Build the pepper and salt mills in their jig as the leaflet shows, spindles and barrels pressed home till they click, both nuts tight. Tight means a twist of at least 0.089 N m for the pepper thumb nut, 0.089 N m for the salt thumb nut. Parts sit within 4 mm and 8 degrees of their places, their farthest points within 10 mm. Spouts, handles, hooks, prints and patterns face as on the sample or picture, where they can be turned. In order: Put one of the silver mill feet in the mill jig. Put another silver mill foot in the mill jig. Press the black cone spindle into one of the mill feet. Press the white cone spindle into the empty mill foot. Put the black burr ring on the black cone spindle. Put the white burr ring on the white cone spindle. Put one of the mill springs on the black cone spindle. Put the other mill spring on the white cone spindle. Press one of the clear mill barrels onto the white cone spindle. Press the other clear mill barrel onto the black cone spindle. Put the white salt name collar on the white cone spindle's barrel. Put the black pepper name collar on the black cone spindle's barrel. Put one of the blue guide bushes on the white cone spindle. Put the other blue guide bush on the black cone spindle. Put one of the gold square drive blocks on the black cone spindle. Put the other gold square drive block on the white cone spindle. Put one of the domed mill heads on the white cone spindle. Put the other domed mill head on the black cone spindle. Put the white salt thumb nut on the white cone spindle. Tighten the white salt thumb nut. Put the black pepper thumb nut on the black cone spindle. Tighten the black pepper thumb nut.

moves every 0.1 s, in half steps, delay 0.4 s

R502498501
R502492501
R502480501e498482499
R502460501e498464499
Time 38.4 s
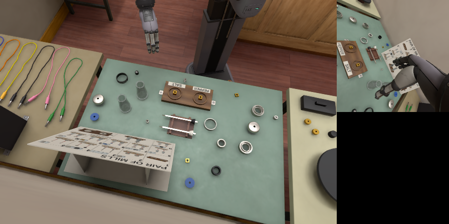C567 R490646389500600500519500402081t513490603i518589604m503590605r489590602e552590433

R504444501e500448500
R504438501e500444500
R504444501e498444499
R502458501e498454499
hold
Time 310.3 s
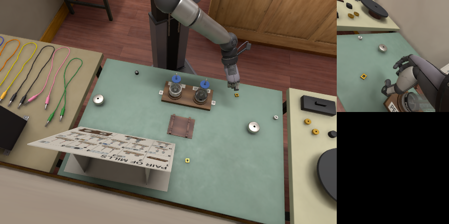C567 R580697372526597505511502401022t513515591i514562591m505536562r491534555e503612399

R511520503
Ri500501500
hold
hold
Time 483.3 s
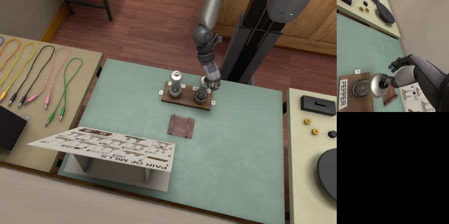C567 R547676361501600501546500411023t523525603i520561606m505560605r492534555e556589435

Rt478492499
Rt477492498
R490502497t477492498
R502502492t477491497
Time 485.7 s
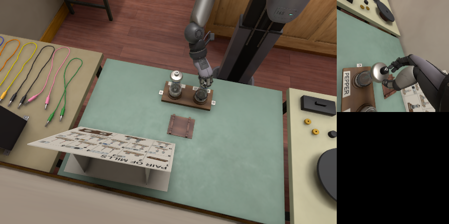C567 R541677365501600500546500411030t512518604i520561606m505560605r492534555e553590439

R504498501
R510498503
R513496504
R513496504
hold
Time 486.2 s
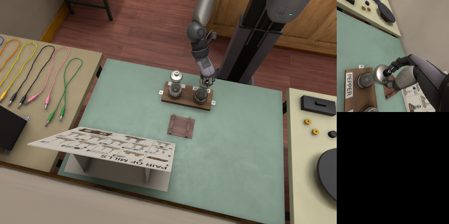C567 R542677366501600501546500411030t512518604i520561606m505560605r492534555e554589440

hold
hold
hold
Rt500504500i500494500m500495500
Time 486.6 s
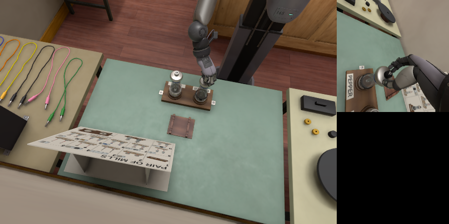C567 R544676367501600501546500411030t512518604i520561606m505560605r492534555e554589440

hold
Rt500504500i500494500m500495500
Rt500504500i500494500m500495500
Rt500504500i500494500m500495500
Rt500504500i500494500m500495500
Rt500504500i500497499m500499499
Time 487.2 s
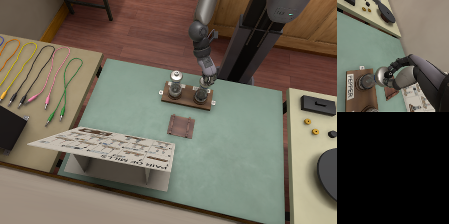C567 R544676367501600501546500411023t512521604i520556606m505556605r492534555e554588440

Rt501511497i499493497m500494497r500500499
Rt503523491i498488495m499489494r500500498
Rt504531485i497484493m499484492r500500497
hold
Rt503529486i496484493m500484492r500500498
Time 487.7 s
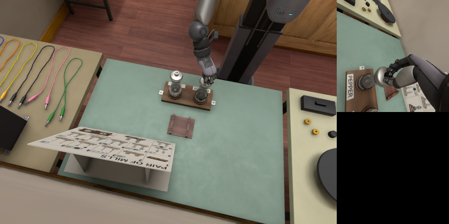C567 R544676367501600501546500411015t512524605i520551606m505552605r492534555e554588440

R502498499m500483492r500500498
Rr500500498
hold
Rt502530485i495486494r500500498
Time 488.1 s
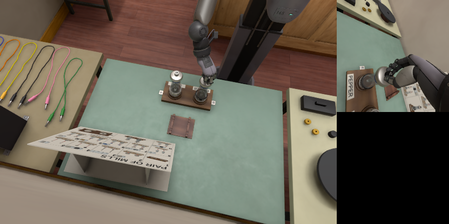C567 R544677367501600501546500411010t513527604i522548605m504551605r492534552e554589440

R502498501500502500500
R502498501500514500500
R500498500500528500500t503528487i498486494m496484492r500501498
R500498500500540500500t504530485i499484493m496483491
R498498499500546500500i499485494
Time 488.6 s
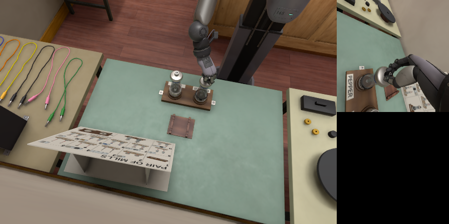C567 R544677367501600500546500411011t514526604i521548605m508551605r492534550e554589440

R500498500500550500500t506530485i497487494r499501499
R502498501500550500500i495489495m498482491
R500498500500548500500
R498498499500546500500
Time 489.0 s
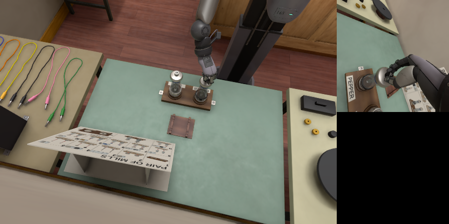C567 R544677367502600500536500407010t511527604i520547605m507552605r492535548e555587441

R499498498500544500500t510529486i496488495r500501500
R499498498501542502500
R499498498501534502500
R501500498500500500500t513528486i496488494m502481490
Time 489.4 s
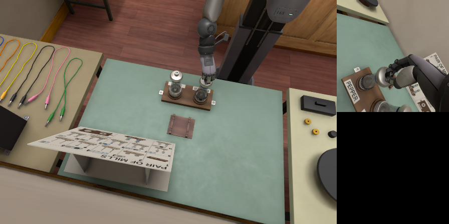C567 R545677367502600500510500400009t508528603i521546604m504552605r491536547e559584442

R502500501
Rt515529485i496486493m502483490
hold
hold
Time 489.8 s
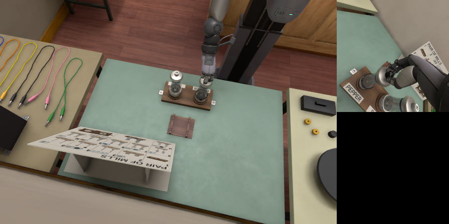C567 R544677367501600500487500401008t506528603i521547605m502551605r491536547e563581440

Rt512527487i493486493m503484492
Rt506513496i495493497m502492497
Rt499499500i499500500m500502501
Rt499498500i499502500m500504501
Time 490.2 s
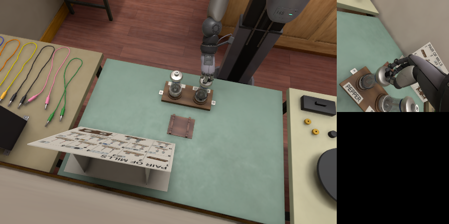C567 R544677367502600499492500400006t509529603i524545604m501550605r491536547e562582441

Rt500497500i500502500m500505500
Rt501497500i500503500m500505500
Rt503492500i501511500m500510500r500499502
Rt504491501i499512500m502508500r500498505
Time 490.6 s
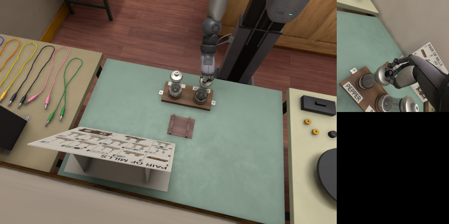C567 R544677367502600499492500400006t509529603i525547605m501548605r491536547e562582441

Rt504493501i497509500r501498505
Rt502498501i497504501m503501500r501498505
Ri497501501m503500501r500499504
Ri497501500
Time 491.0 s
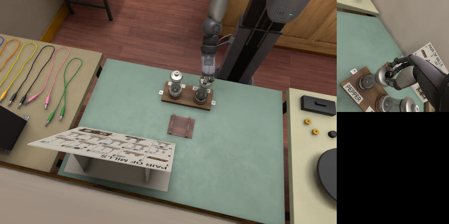C567 R544677367502600500492500400017t509524603i525551605m501555605r491536547e562582441

Ri498500500m501500500r500500502
hold
hold
R504472501t500495500i500505500m500505500
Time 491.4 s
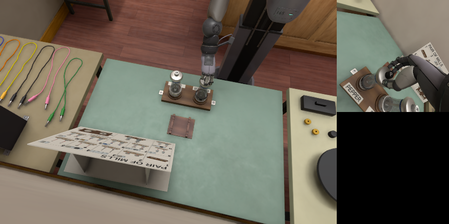C567 R544677367502600500492500400030t512518604i522560605m504560605r492533553e562582441

R505446506t500487500i500514500m500514500
R508420521t500483500i500517500m500517500
R513408540
R515410559e575448554
R517420574502500501500e612450530
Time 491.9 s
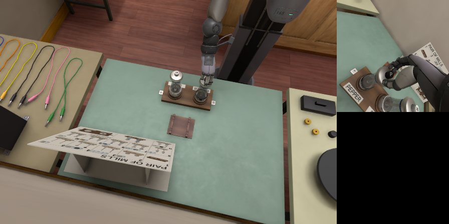C567 R544676367502600500492500400031t512517604i520561605m505561605r492533555e562582441

R517430574m500501500e637458502
R516440563500500500500e639472484
R514452544e608488481
R509472526e563496486
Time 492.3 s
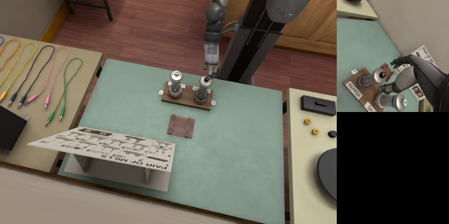C567 R546663372502600499492500400064t512501604i520578605m505578605r492533555e572574447

hold
hold
R502498501
R502498499
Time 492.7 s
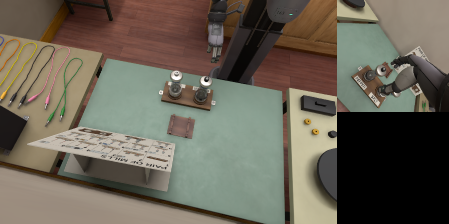C567 R548653382502600500492500400065t512500604i520578605m505578605r492533555e592569447

hold
hold
hold
hold
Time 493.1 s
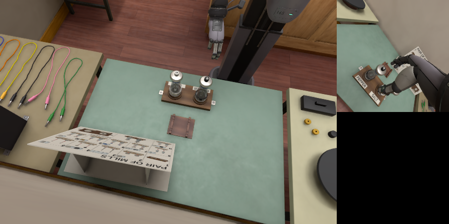C567 R548652384502600500492500400065t512500604i520578605m505578605r492533555e596568446

hold
hold
hold
hold
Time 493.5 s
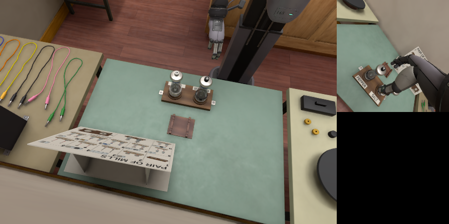C567 R548652384502600500492500400065t512500604i520578605m505578605r492533555e596568446

hold
hold
hold
hold
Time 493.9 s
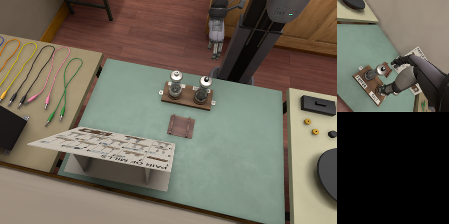C567 R548652384502600500492500400065t512500604i520578605m505578605r492533555e596568446

done
